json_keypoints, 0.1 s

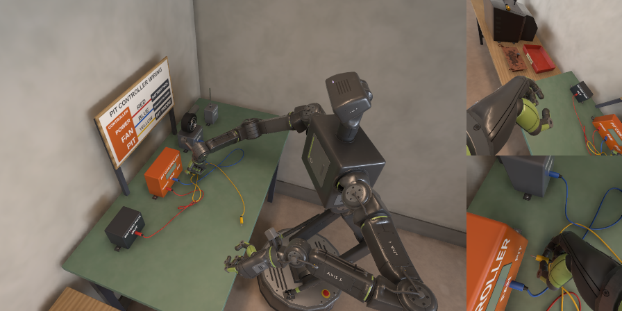R 608 -287 848, 58 16 -80, -48 -72 -50, 1, tips 18 35 106, 19 57 108, 6 45 63, -10 43 56, -22 42 51. L 476 281 1080, 46 -75 -48, -74 -62 26, 12, tips 17 -28 106, 17 -66 108, 6 -44 74, -10 -40 66, -22 -39 59. Base. Camera 550 729 1963, -12 -70 -70, -99 16 1
{"right": {"points": [538.3, -306.2, 943.6, 613.5, -279.6, 853.3, 603.2, -294.9, 842.7], "thumb": [18.3, 34.9, 106.1], "index": [19.1, 57.0, 108.4], "middle": [6.3, 45.4, 62.8], "ring": [-9.7, 42.7, 55.9], "little": [-22.1, 42.1, 50.9]}, "left": {"points": [421.9, 370.9, 1138.1, 464.4, 271.0, 1084.4, 488.6, 291.0, 1076.1], "thumb": [17.2, -27.6, 106.2], "index": [17.2, -66.5, 108.0], "middle": [6.1, -43.5, 74.2], "ring": [-9.7, -40.3, 65.9], "little": [-21.5, -38.6, 59.0]}, "base": [0.0, 0.0, 0.000]}

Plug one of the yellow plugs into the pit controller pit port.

{"right": {"points": [550.7, -312.6, 944.2, 624.7, -285.8, 853.0, 614.9, -300.1, 843.1], "thumb": [19.1, 43.0, 102.0], "index": [20.0, 49.8, 105.1], "middle": [6.3, 44.8, 63.2], "ring": [-9.9, 42.9, 56.1], "little": [-21.8, 42.1, 50.9]}, "left": {"points": [421.9, 370.8, 1138.1, 464.5, 271.0, 1084.4, 488.6, 291.0, 1076.1], "thumb": [17.2, -27.5, 106.9], "index": [16.9, -66.4, 107.9], "middle": [6.1, -43.4, 73.8], "ring": [-9.7, -40.3, 66.1], "little": [-21.3, -38.6, 59.0]}, "base": [-0.1, 0.0, 0.000]}
